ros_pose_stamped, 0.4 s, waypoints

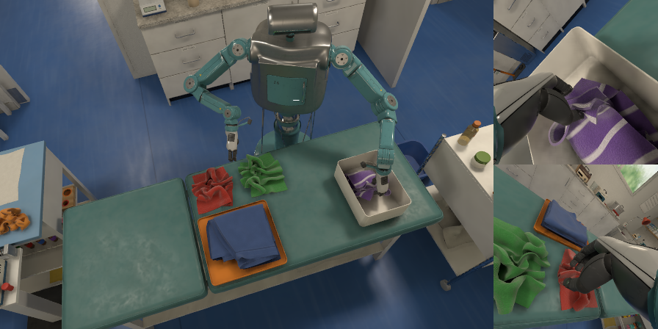R 464 -210 846, 10 1 -99, 99 6 10, 27, tips 15 26 124, 21 68 125, 4 68 125. L 503 482 789, -30 -17 -94, -82 -45 34, 6, tips 10 -35 124, 22 -54 124, 4 -58 125. Base. Camera 1376 145 2253, -52 -17 -84, -21 98 -7
right_pose: {position: {x: 0.4642, y: -0.2105, z: 0.8461}, orientation: {x: 0.686, y: 0.726, z: 0.040, w: 0.034}}
right_gripper: {position: 0.0274}
right_thumb: {thumb_x: 0.0152, thumb_y: 0.0258, thumb_z: 0.1244}
right_index: {index_x: 0.0211, index_y: 0.0680, index_z: 0.1252}
right_middle: {middle_x: 0.0042, middle_y: 0.0685, middle_z: 0.1250}
left_pose: {position: {x: 0.5031, y: 0.4818, z: 0.7894}, orientation: {x: 0.847, y: -0.502, z: -0.088, w: 0.151}}
left_gripper: {position: 0.0064}
left_thumb: {thumb_x: 0.0101, thumb_y: -0.0345, thumb_z: 0.1241}
left_index: {index_x: 0.0219, index_y: -0.0539, index_z: 0.1244}
left_middle: {middle_x: 0.0042, middle_y: -0.0578, middle_z: 0.1247}
base: {forward: 0.0000, left: 0.0000, turn_left: 0.000}

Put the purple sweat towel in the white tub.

right_thumb: {thumb_x: 0.0152, thumb_y: 0.0256, thumb_z: 0.1244}
right_index: {index_x: 0.0211, index_y: 0.0678, index_z: 0.1252}
left_pose: {position: {x: 0.5091, y: 0.4856, z: 0.7814}, orientation: {x: 0.846, y: -0.501, z: -0.093, w: 0.154}}
left_gripper: {position: 0.0000}
left_thumb: {thumb_x: 0.0191, thumb_y: -0.0675, thumb_z: 0.1092}
left_index: {index_x: 0.0195, index_y: -0.0369, index_z: 0.1160}
left_middle: {middle_x: 0.0046, middle_y: -0.0466, middle_z: 0.1199}
